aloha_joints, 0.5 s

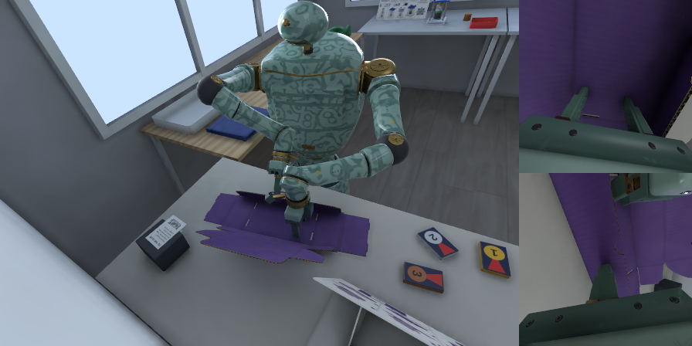R joints 122 5 -128 122 74 -84 66, 484 -31 831, 63 0 -78, 78 0 63, 0. L joints 87 17 -82 77 109 -109 2, 570 75 795, 0 1 -100, -100 3 0, 59. Torso joints 221. Base. Camera 1076 256 1508, -66 -38 -65, -37 91 -15
[1.518, 0.301, -1.435, 1.352, 1.896, -1.897, 0.038, 0.53, 2.132, 0.079, -2.240, 2.124, 1.291, -1.469, 1.151, 0.00, 0.221, 0.000, 0.000, 0.000]

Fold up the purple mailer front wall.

[1.502, 0.302, -1.438, 1.351, 1.874, -1.881, 0.029, 0.54, 2.171, 0.099, -2.169, 2.202, 1.476, -1.406, 1.085, 0.00, 0.221, 0.000, 0.000, 0.000]
